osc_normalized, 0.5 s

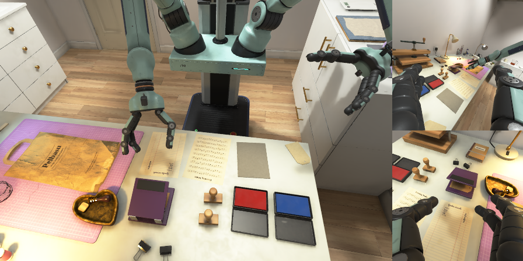R 792 -138 132, 67 20 -71, 31 -95 2, 102, tips 0 -56 177, 15 85 178, -15 53 178. L 632 382 315, 57 -82 -8, -76 -56 34, 152, tips 0 92 177, 15 -91 178, -15 -91 178. Camera 1194 113 700, -64 -16 -75, -18 98 -5

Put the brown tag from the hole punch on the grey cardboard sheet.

[0.217, 0.105, -0.384, -0.110, -0.123, -0.230, -0.35, 0.000, 0.000, 0.000, 0.000, 0.000, 0.000, 0.000, 0.000, 0.000, 0.000, -0.001, 0.000, 0.000, 0.000, 0.000, -1.00, 0.000, 0.000, 0.000, 0.000, 0.000, 0.000, 0.000, 0.000, 0.000]
